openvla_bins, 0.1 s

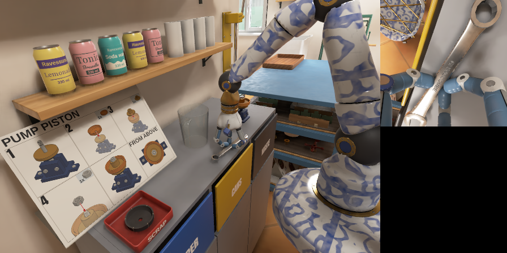R 149 74 834, 8 87 49, -71 -29 64, 11, tips 0 -23 133, 7 5 132, -7 6 132. Base. Camera 485, -8 -88 -48

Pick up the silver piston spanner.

128 126 127 128 128 128 0 128 128 128 128 128 128 128 128 128 128 128 128
